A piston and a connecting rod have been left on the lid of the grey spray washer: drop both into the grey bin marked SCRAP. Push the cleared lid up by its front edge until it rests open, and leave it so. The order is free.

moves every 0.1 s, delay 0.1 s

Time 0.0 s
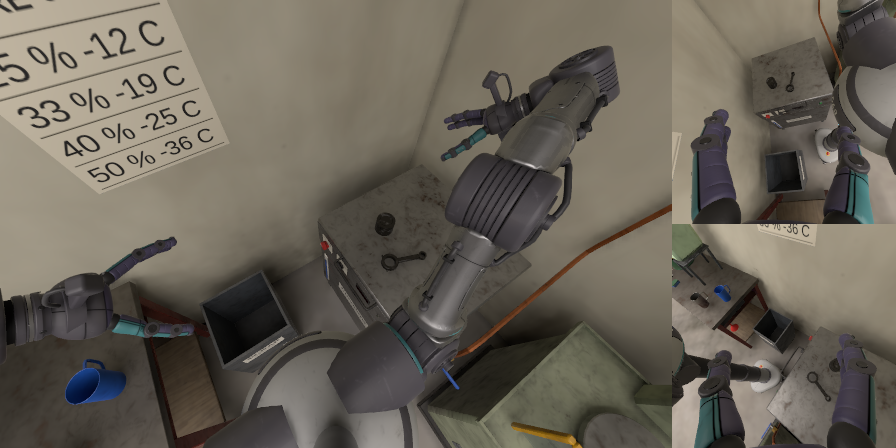C558 R549577340429568518532509594083t500450596i508549597m492549597e543556291 L455570273558567546534532411083t500550596i508451597m492451597e407574215

hold
Rt500498499i500502499m500502499
Rt500491495i500509495m500509495
Rt500483489i500517489m500517489
Rt500481485i500520485m500520485
Rt500485487i500516487m500516487
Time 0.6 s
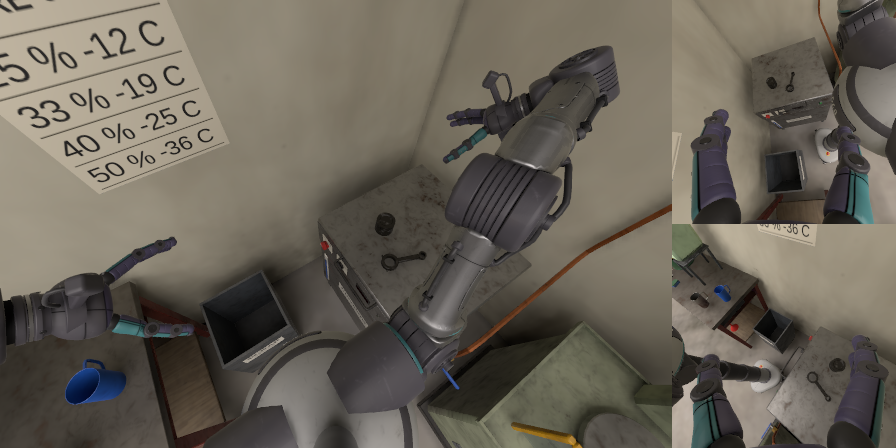C558 R549577340429568518532509594083t500438589i508560590m492560590e543556291 L455570273558567546534532411083t500550596i508451597m492451597e407574215

hold
hold
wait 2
R500501500 L500501500
R500503500e500503500 L500503500e500503500
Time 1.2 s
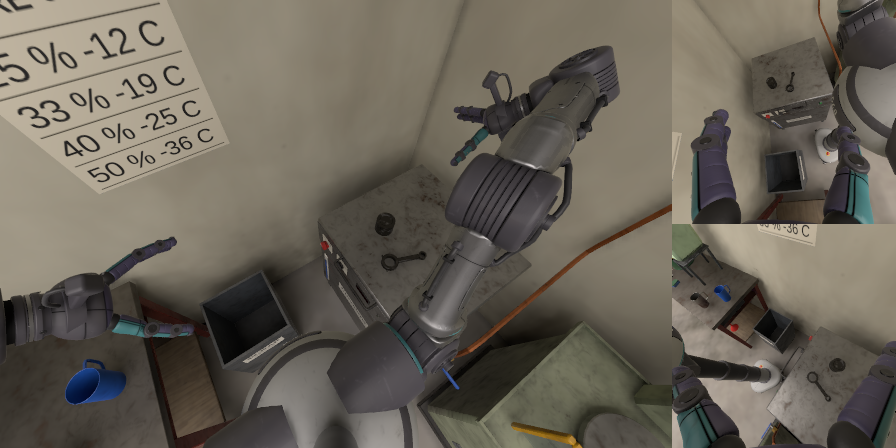C558 R549577340429568518532508594083t500427579i508572580m492572580e543556291 L455570273558567546534532411083t500550596i508451597m492451597e407574215

R500506500e500507500 L500506500e500507500
R500509499e500511500 L500509500e500511500
R500513499e500514500 L500513500e500514500
R500516500e500517500 L500516499e500517500
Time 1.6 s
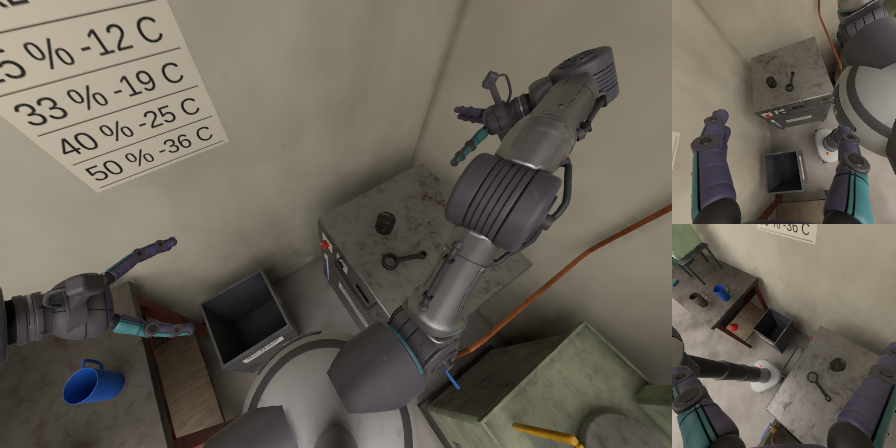C558 R549577340429568518532509594083t500427579i508573580m492573580e543556291 L455571273558567546534532411083t500550596i508451597m492451597e407574215

R500519500e500519500 L500519499e500519500
R500522500e500520500 L500522500e500521499
R500525500e499521500 L500525500e499522499
R500525500e499521500 L500525500e499523499
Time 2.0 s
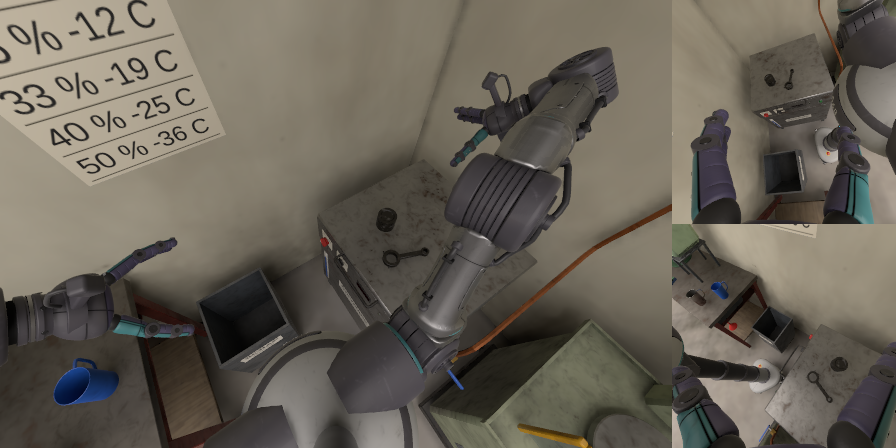C558 R549577340429568518532508594083t500427579i508573580m492573580e543556291 L455571273558567546534531411083t500550596i508451597m492451597e407574214

R500523499e500521500 L500523500e499522500
R500521499e500521500 L500522500e500521500
R500520500e500521500 L500521499e500521500
R500520500e500521500 L500520499e500521500
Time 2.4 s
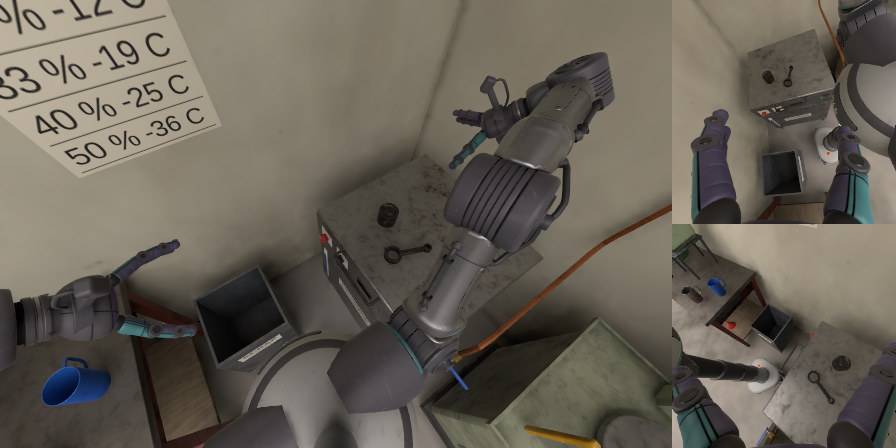C558 R549578340429568518532509594083t500427579i508573580m492573580e543555291 L455572273558567546534531411083t500550596i508451597m492451597e406575214

R500521500e500521500 L500520500e500521500
R500520500e500521500 L500519500e501520501
R500520500e500521500 L501520500e500521500
R500522500e500521500 L501522500e500521500
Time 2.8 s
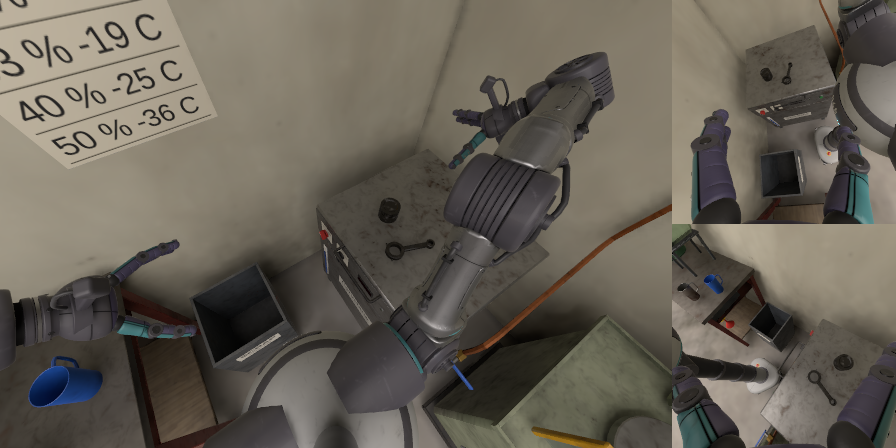C558 R549578340429568518532508594083t500427579i508573580m492573580e543555291 L455572273558567546534531411083t500550596i508451597m492451597e406575214

R500521499e500521500 L500521500e500521500
R500519499e500521500 L500520499e500521500
R500521500e500521500 L500521499e500521500
R501521500e501521500 L500521500e500521500
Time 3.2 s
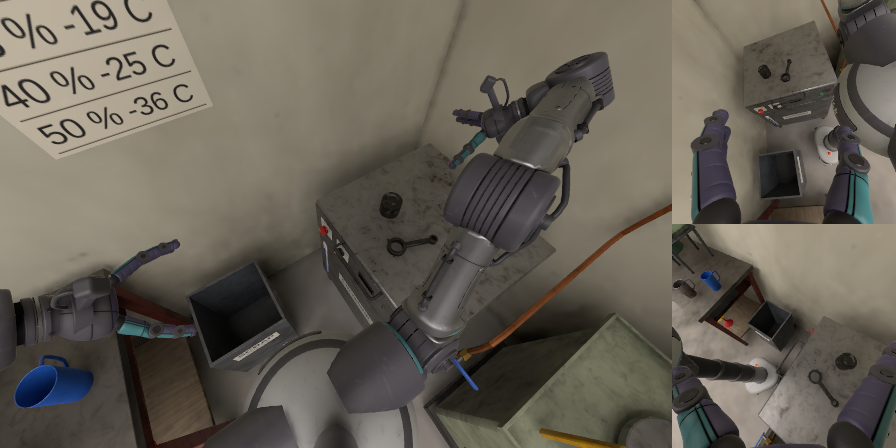C558 R549578340429568518532509594083t500427579i508573580m492573580e543555291 L455572273558567546534532411083t500550596i508451597m492451597e406575214

R501520500e501521500 L500520500e500520500
R500520500e500521500 L500520500e500520500
R500520500e500521500 L500520500e500521500
R500521500e500521500 L500521500e500521500
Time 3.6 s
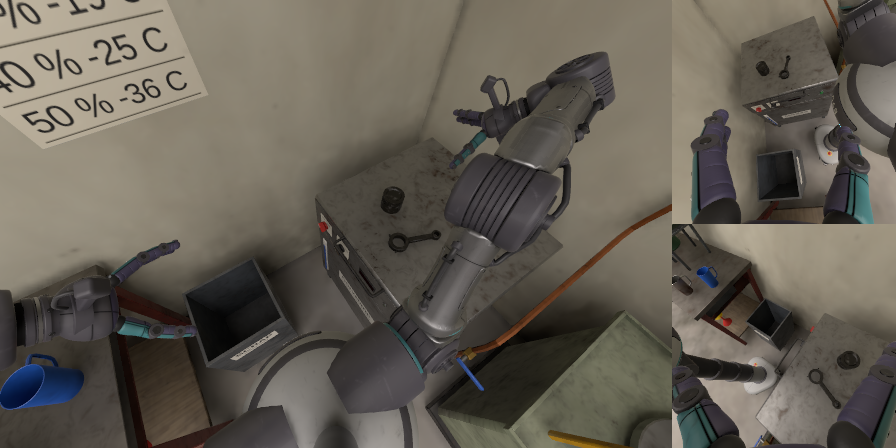C558 R549578340429568518532509594083t500427579i508573580m492573580e543556291 L455572273558567546534532411083t500550596i508451597m492451597e406575214

R500521500e500521500 L500521500e500521500
R500521499e500521500 L500520500e500521500
R500521499e499521500 L500521500e500522500
R500521500e500521500 L500521499e500521500
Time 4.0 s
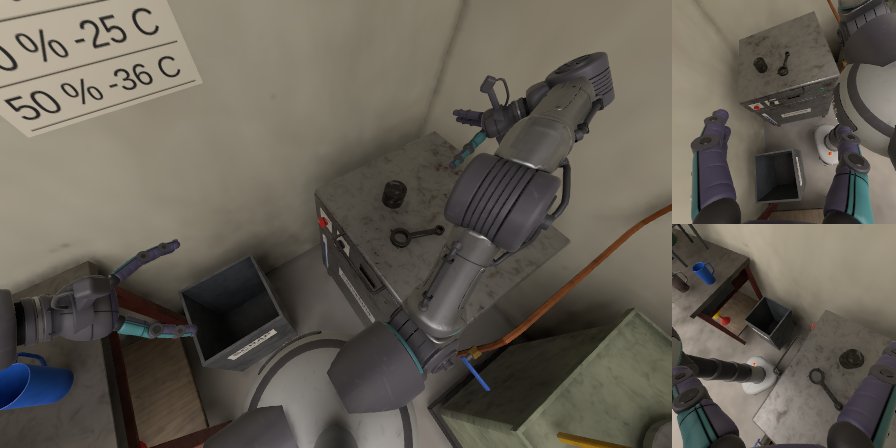C558 R549578340429568518532509594083t500427579i508573580m492573580e543555291 L455572273558567546534532411083t500550596i508451597m492451597e406575214

R500520500e500521500 L500520499e500521500
R500521500e500521500 L500521500e500521500
R500520500e500521500 L500520500e500521500
R500520500e500521500 L500520500e500521500
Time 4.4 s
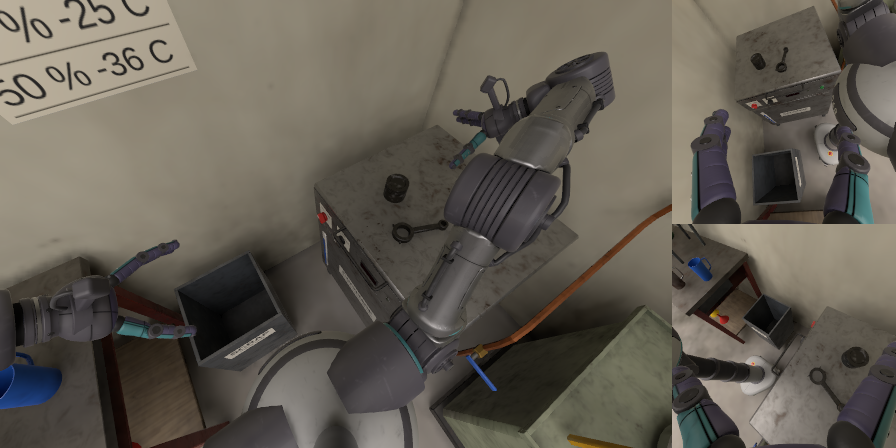C558 R549578340429568518532508594083t500427579i508573580m492573580e543555291 L455572273558567546534531411083t500550596i508451597m492451597e406575214

R500521500e500521500 L500521500e500521500
R500521500e500521500 L500521500e500521500
R500520499e500521500 L500520500e500521500
R500521499e500521500 L500521500e500521500
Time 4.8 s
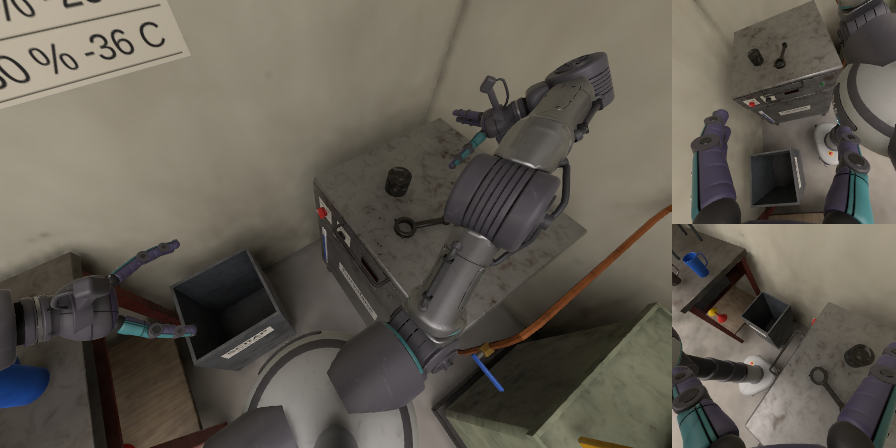C558 R549578340429568518532509594083t500427579i508573580m492573580e543555291 L455572273558567546534532411083t500550596i508451597m492451597e406575214

R500521500e500521500 L500521499e500521500
R500520500e500521500 L500520499e500521500
R500521500e500521500 L500521500e500521500
R500521500e500521500 L501521500e500521500
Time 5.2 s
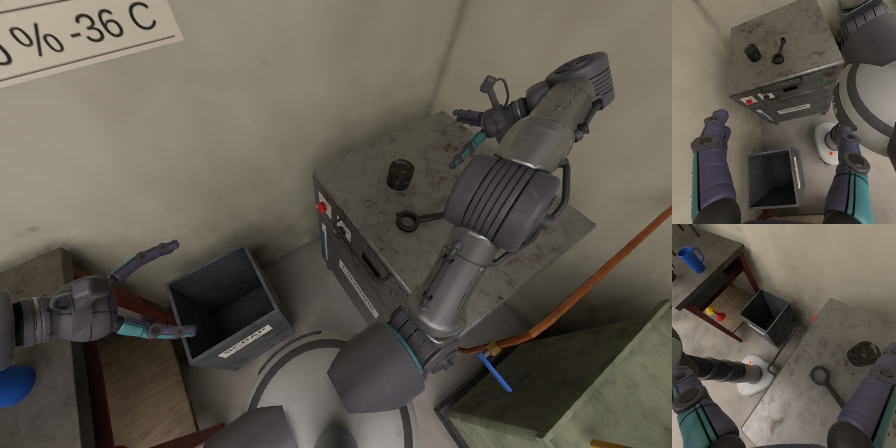C558 R549578340429568518532508594083t500427579i508573580m492573580e543555291 L455572273558567546534532411083t500550596i508451597m492451597e406575214

R500520500e500521500 L500521500e500521500
R500520500e500521500 L500520500e500521500
R500519500e500521500 L500519500e501520500
R500517500e501521500 L500516500e502519501
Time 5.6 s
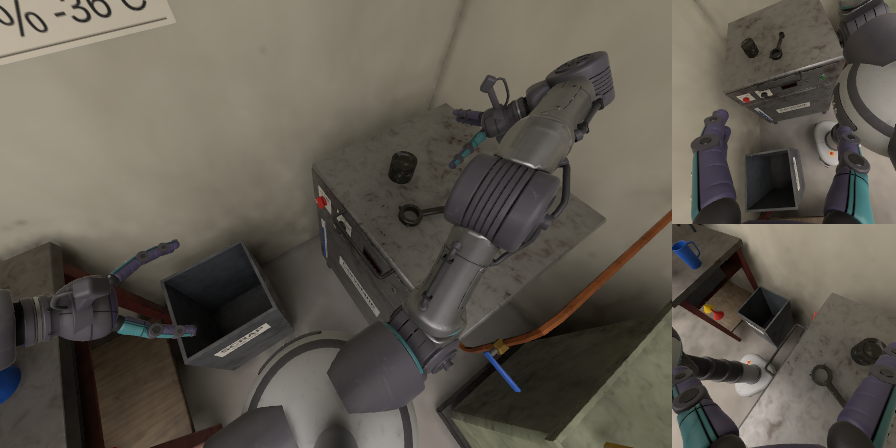C558 R549578340429568518532508594083t500427579i508573580m492573580e543555291 L455572273558567546534532411083t500550596i508451597m492451597e406575214

R501513499e501519500 L500513500e502516502
R501509499e501513500 L500510500e501512501
R500506500e500507500 L500506499e500507500
L500503499
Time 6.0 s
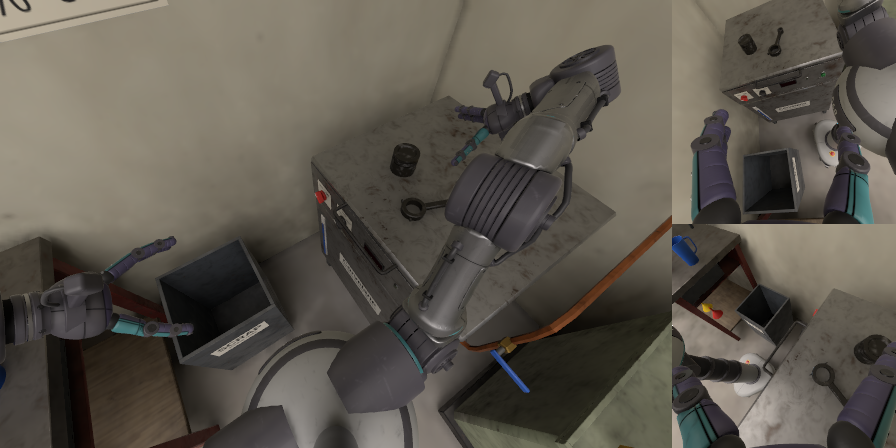C558 R549576340429568518532509594083t500427579i508573580m492573580e543556291 L455570273558567546534531411083t500550596i508451597m492451597e407574215

R500502500
hold
hold
R500500500
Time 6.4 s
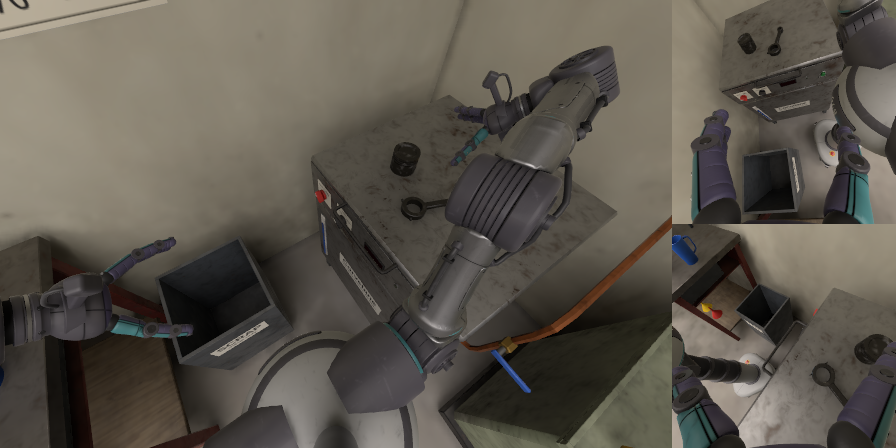C558 R549577340429568518532509594083t500427579i508573580m492573580e543556291 L455570273558567546534532411083t500550596i508451597m492451597e407574214

Rt500501501i500499501m500499501
R503506505501502500500t500504504i500496504m500496504
R506515511502505500500t500507506i500492506m500492506
R509525519504509501500t500509508i500490508m500490508
R512533525505512501500t500501501i500499501m500499501
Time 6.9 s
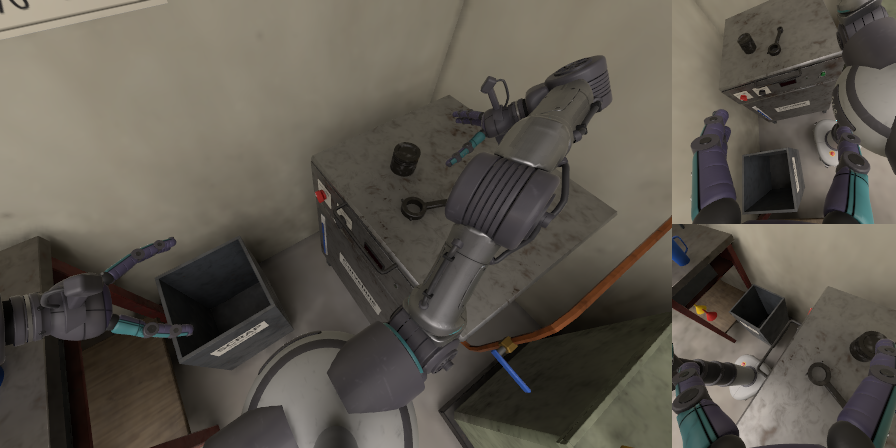C558 R551581343429567523537507593083t500432584i508567586m492567586e544556292 L455570273558567546534532411083t500550596i508451597m492451597e407574214

R513538528506514501500t500509506i500493505m500493505
R513539528507516501500t500497497i500498501m500498501e497511519
R511539527507517501500t500499500i500497502m500497502e494513521
R509538527506517501500t500501501i500499501m500499501e497512518 L500500500
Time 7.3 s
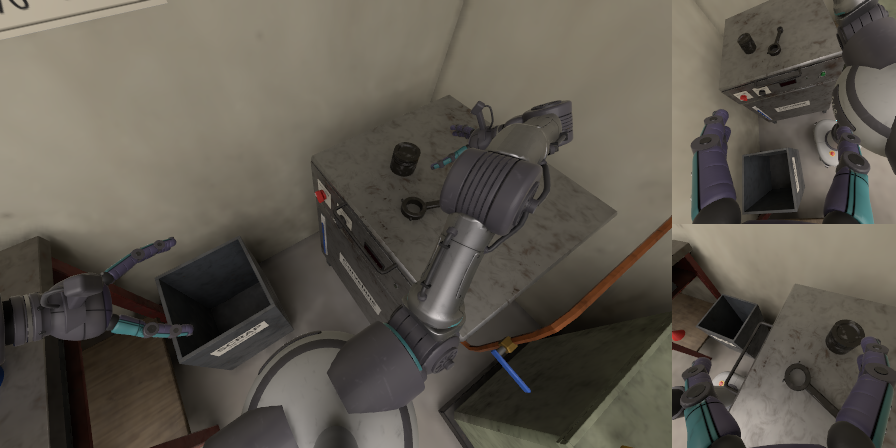C558 R556597355435563544556499583083t500436586i508562589m492562589e544560298 L455570273558567546534532411083t500550596i508451597m492451597e407574215

R507536526506517502500t500510506i500492504m500492504e500511514
R505533525506517502500t500496496i500499500m500499500
R502531523505517501500t500494495i500501499m500501499
R500528521503518501500t500497498 L500500500
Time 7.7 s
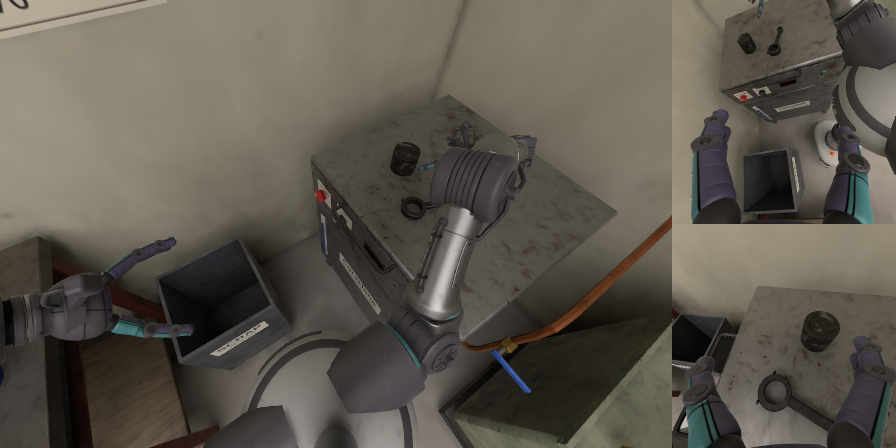C558 R559612367447557564575495566083t500436587i508558591m492558591e544565304 L455570273558567546534532411083t500550596i508451597m492451597e407574214

R499525520502518501500t500504503
R498522520502518501500
R496519519501518501500t500505503i500495503m500495503
R494516517499518501500t500516508i500485507m500485507
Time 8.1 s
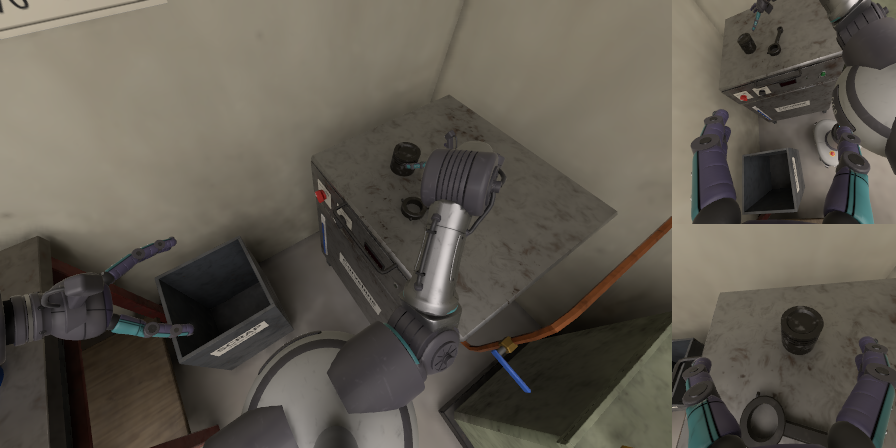C558 R559622376466554577590494544083t500438588i508560590m492560590e542568309 L455570273558567546534532411083t500550596i508451597m492451597e407574215

R494513516498518501500t500500501i500501500m500501500
R494510515497518501500i500505497m500505497
R493508514496518501500
R493507514496517501500t500498498
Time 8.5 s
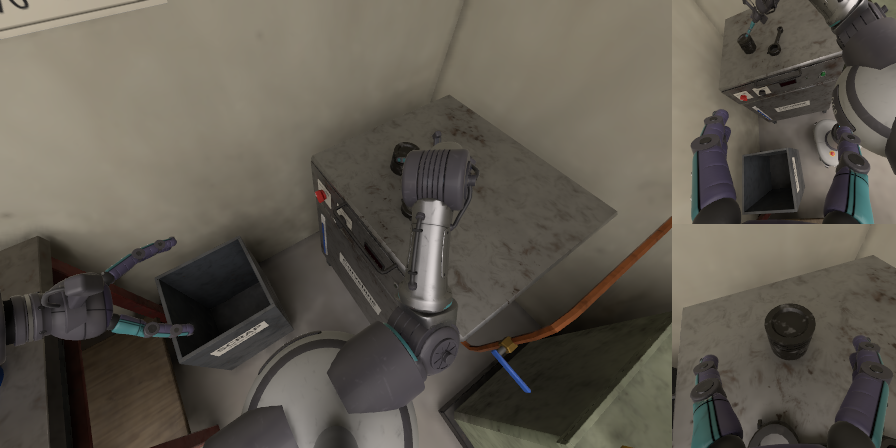C558 R557628383486556581598497519083t500440590i508558591m492558591e536571312 L455570273558567546534532411083t500550596i508451597m492451597e407574215

R493505513495516501500
R494504512494516501500
R496503510495514501500
R497502508496511502500
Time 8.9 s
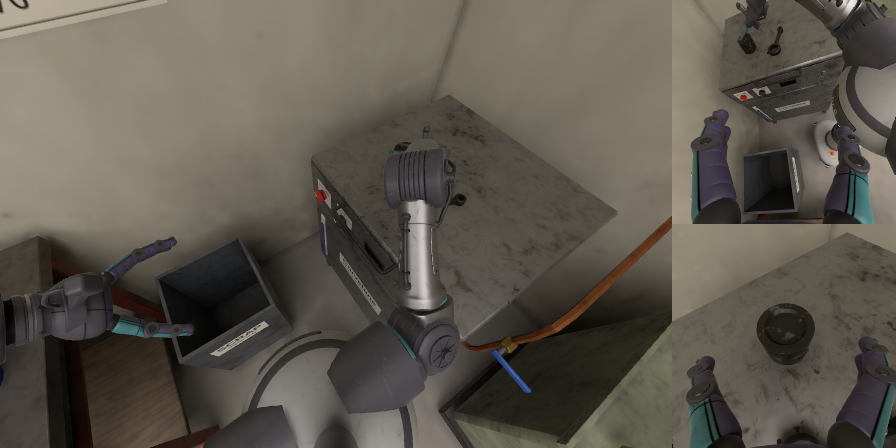C558 R554630388505563578600499495083t500439589i508560590m492560590e530573313 L455570273558567546534532411083t500550596i508451597m492451597e407574215

R498501506496508501500
R499500504497506501500
R500500502
R500500501499501500500
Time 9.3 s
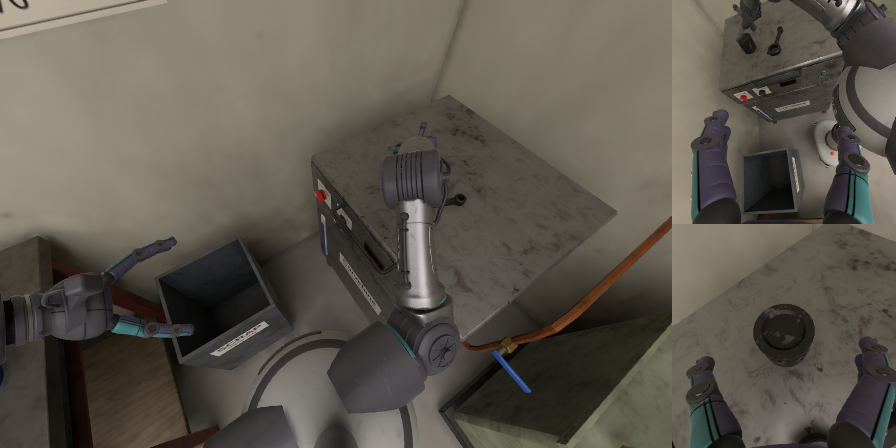C558 R554631390512566574599500484083t500439589i508560590m492560590e529575314 L455570273558567546534532411083t500550596i508451597m492451597e407574215

hold
hold
R501507505t500501501
R502514511t500504503i500496503m500496503
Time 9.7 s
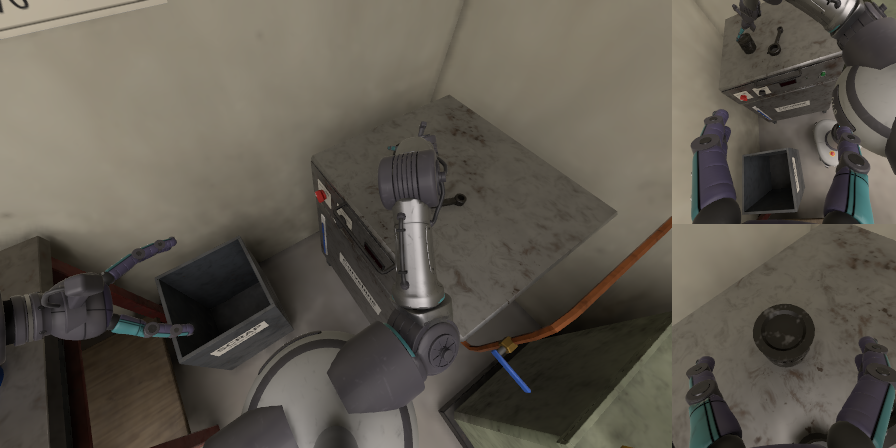C558 R554631391512567573599500484083t500439589i508560590m492560590e528575315 L455570273558567546534532411083t500550596i508451597m492451597e407574215

R504520516t500505503
R504523518t500505503i500496503m500496503
R503522516t500505503i500495503m500495503
R502518513t500504503i500495503m500495503
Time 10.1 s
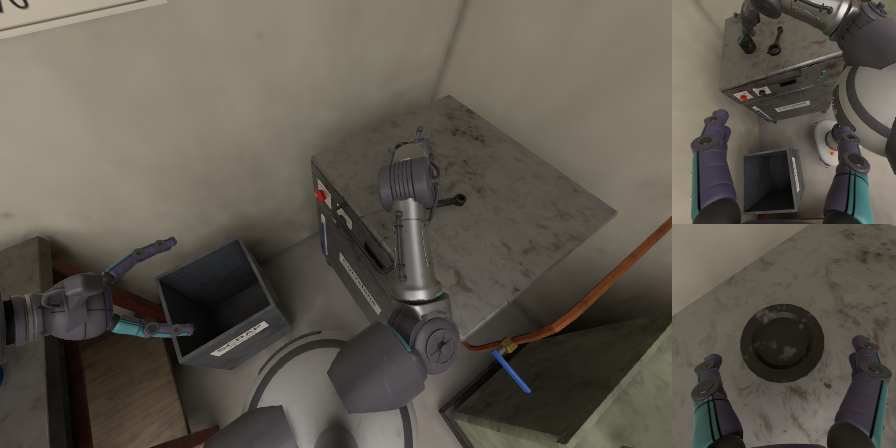C558 R555640397512567573599500484083t500444592i508556593m492556593e530584320 L455570273558567546534532411083t500550596i508451597m492451597e407574214

R501512509t500504503i500495503m500495503
R501507506t500504502i500495503m500495503
R501503503t500506501i500495502m500495502
Rt500503500i500495501m500495501
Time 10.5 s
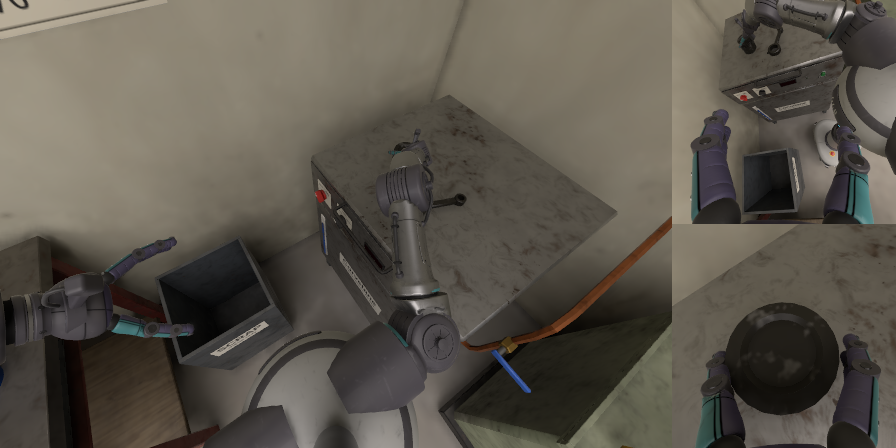C558 R556645401512567573599500484083t500449596i508551596m492551596e531592323 L455570273558567546534532411083t500550596i508451597m492451597e407574215

Rt500498499i500496500m500496500
Ri500495500m500495500
Ri500495500m500495500
R500500500i500495500m500495500
Ri500495500m500495500
Ri500500501m500495500
Rt500512504i500493501m500494501
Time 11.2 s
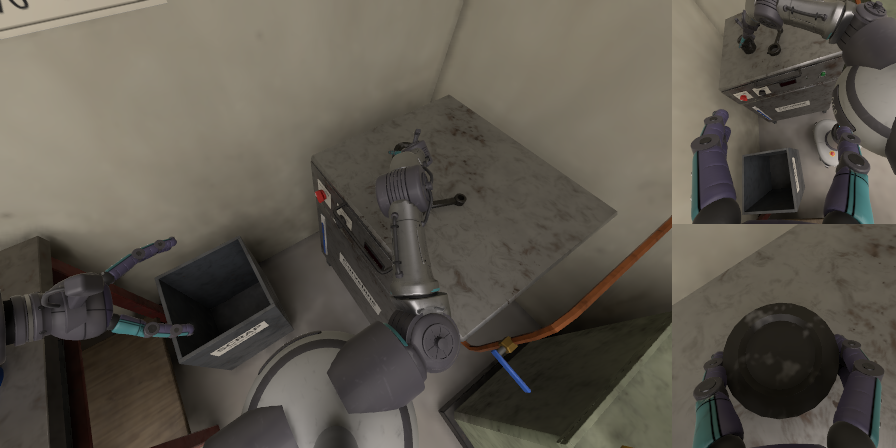C558 R556645401512567573599500484083t500448595i508542596m492541597e531593323 L455570273558567546534532411083t500550596i508451597m492451597e407574215

Rt500529506i500480502m500482502
Rt500543502i500468499m500469499
Rt500543499i500465497m500464497
Ri500464496m500464496
Ri500463496
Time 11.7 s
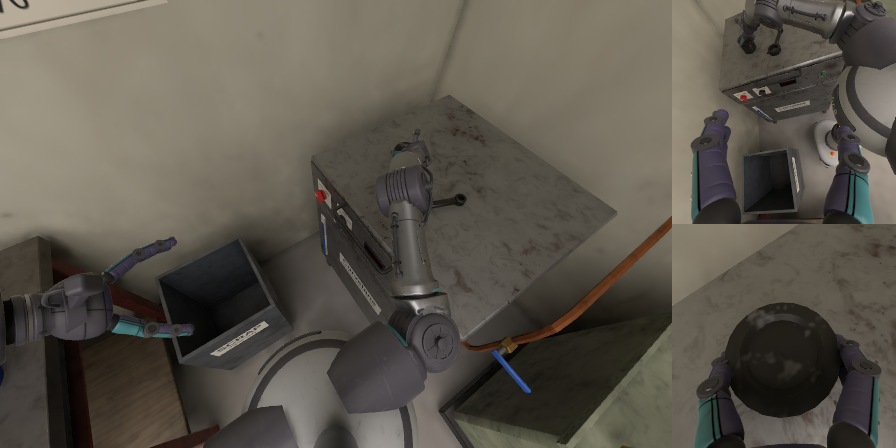C558 R556645401512567573599499484075t500455597i508541597m492541597e531593323 L455570273558567546534531411083t500550596i508451597m492451597e407574215

Rm500463496
Rt500540499
hold
R502499500
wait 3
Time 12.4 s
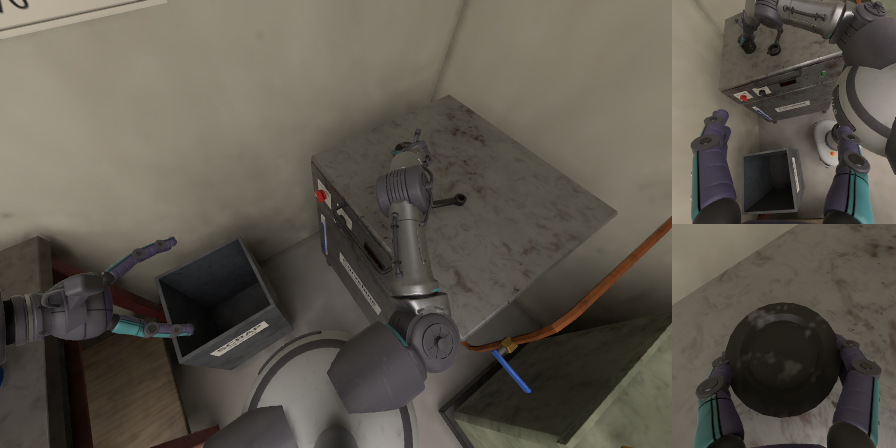C558 R556645401512567573599499484075t500455597i508541597m492541597e531593323 L455570273558567546534531411083t500550596i508451597m492451597e407574214

R498493499501500499500
R494486499502499498500
R487479499503499495500
R478474498504498493500
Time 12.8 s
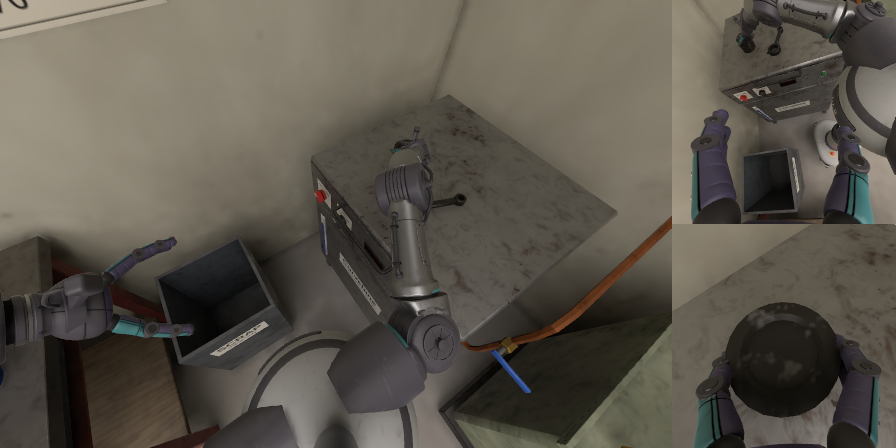C558 R554641401513565574599497485075t500455597i508541597m492541597e530591322 L455570273558567546534531411083t500550596i508451597m492451597e407574214

R465476497504496492500
R454482497504494491500t500539499
R448488495503493491500
R447493493502491493500
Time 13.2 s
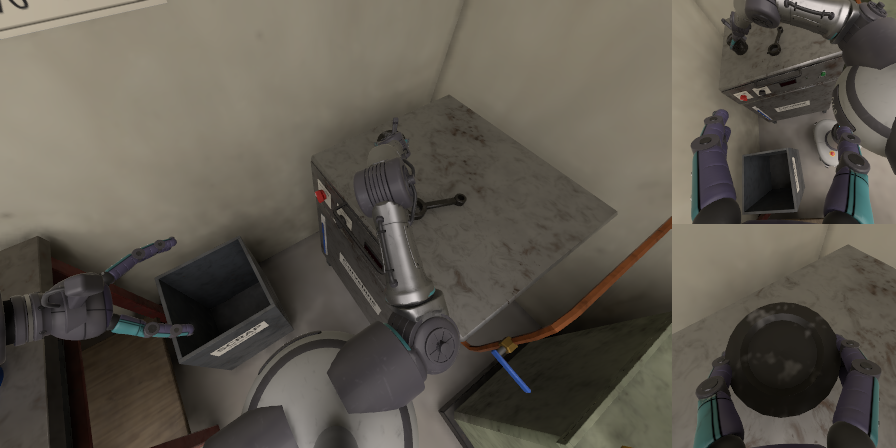C558 R538633400516559579599486491075t500455597i508541597m492540597e520584318 L455570273558567546534531411083t500550596i508451597m492451597e407574214

R447496492502490496500
R448497491501489498500e495489492
R449498490500487500500e501489494
R450498489499486502500e501492496
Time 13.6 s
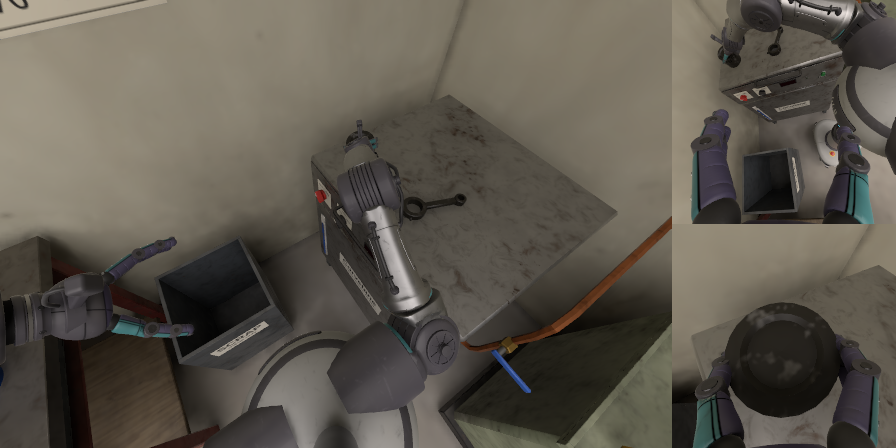C558 R516632397507557582598480505075t500454597i508541597m492540597e513580314 L455570273558567546534531411083t500550596i508451597m492451597e407574214

R450499488498485503500e500495497
R449501486497484504500e498497497
R450503485496483505500t500538500i500462496e498499499
R451505483496483505500e499501501
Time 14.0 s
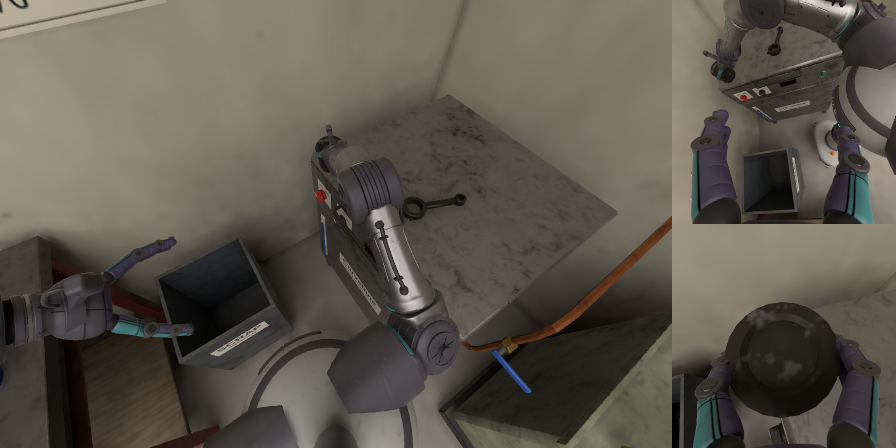C558 R494632392486560579595485528075t500454597i508541597m492540597e513578312 L455570273558567546534531411083t500550596i508451597m492451597e407574214

R452507482497483505500e501504503
R452508480497484505500e501507505
R453508479497485505500e500509506
R454508477498485505500e498510506
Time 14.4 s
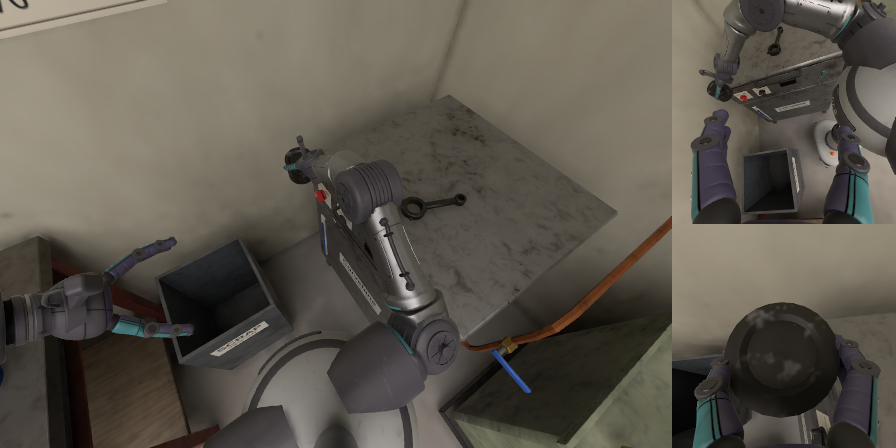C558 R472636384464562570586494551075t500454597i508541597m492540597e512579313 L455570273558567546534531411083t500550596i508451597m492451597e407574214

R455509475499486505500e496512505
R455509474499487504500e493514504
R456509473499489504500e491515503
R456509471500490504500
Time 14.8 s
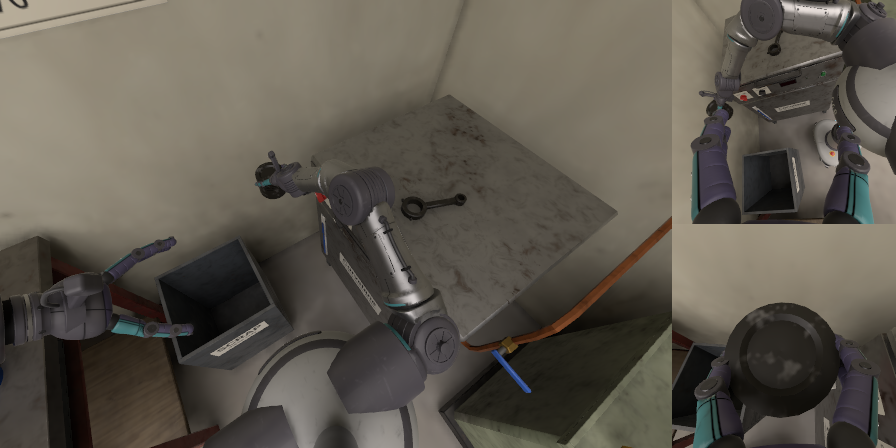C558 R453640373447560559574500567075t500454597i508541597m492540597e511584315 L455570273558567546534531411083t500550596i508451597m492451597e407574214

R457508469501491504500
R458508468501493504500
R460508467502495504500
R460508465502496503500
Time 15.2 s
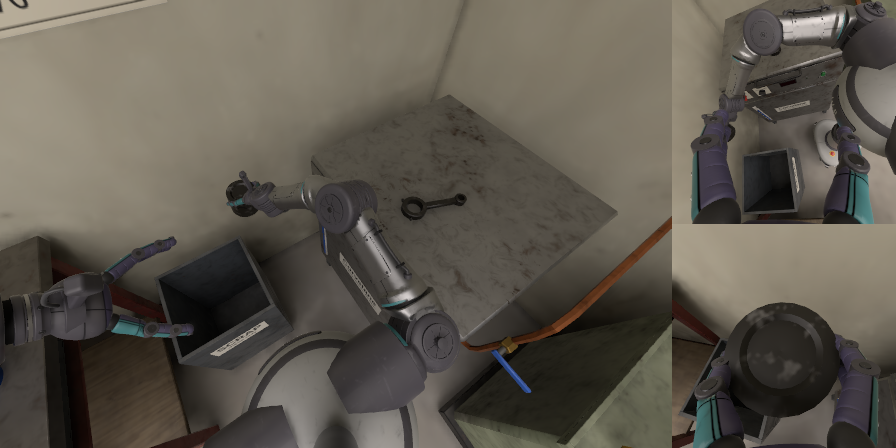C558 R434644360437556553566503575075t500454597i508541597m492540597e505591315 L455570273558567546534531411083t500550596i508451597m492451597e407574214

R461507464502497503500t500537500m500463496
R462506462503498504500
R465505462503499504500
R469505463503499504500
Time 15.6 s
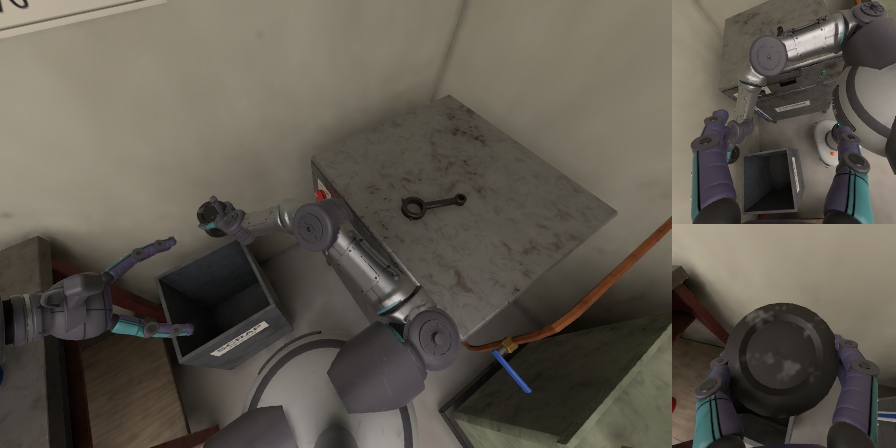C558 R417648345432551553563503578075t500453596i508540597m492539597e495598310 L455570273558567546534531411083t500550596i508451597m492451597e407574214

R474504467503500504500
R479503472502500503500
R484502478502500502500e490513489
R489501484502500502500e495512494
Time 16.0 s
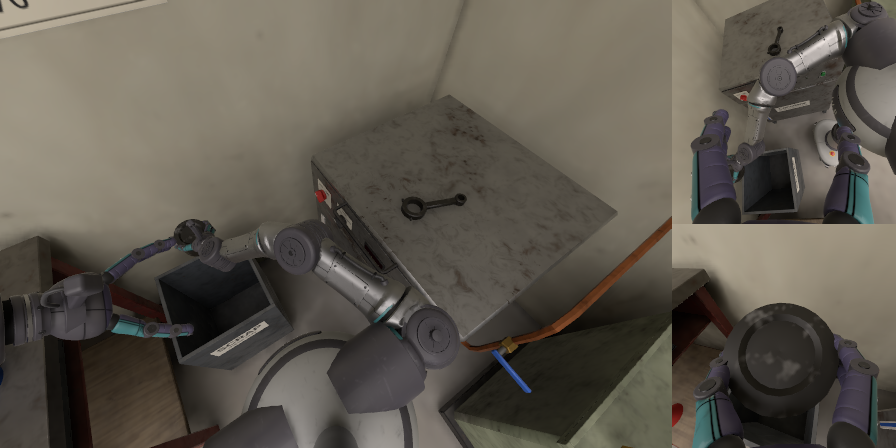C558 R406650332430546554563504578075t500453596i508540597m492539597e486604302 L455570273558567546534531411083t500550596i508451597m492451597e407574215

R494500492e497508497
hold
hold
hold
